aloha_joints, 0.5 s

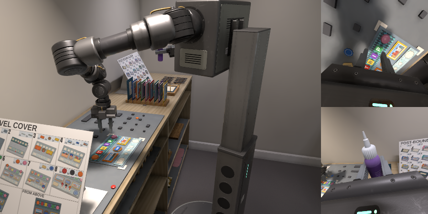R joints 42 72 -71 123 13 -13 -115, 555 -279 1215, 81 57 -14, 57 -82 0, 32. L joints 72 46 -106 106 -65 -21 -87, 424 318 935, 0 0 -100, -81 -59 -1, 37. Torso joints 931. Base. Camera -383 982 1467, 54 -75 -38, -81 -59 0
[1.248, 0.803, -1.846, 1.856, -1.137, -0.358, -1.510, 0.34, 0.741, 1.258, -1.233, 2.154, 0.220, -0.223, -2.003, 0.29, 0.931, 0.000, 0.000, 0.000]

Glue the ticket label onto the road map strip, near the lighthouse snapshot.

[1.207, 0.944, -1.772, 1.785, -1.124, -0.312, -0.939, 0.36, 0.742, 1.258, -1.232, 2.155, 0.219, -0.224, -2.002, 0.00, 0.931, 0.000, 0.000, 0.000]
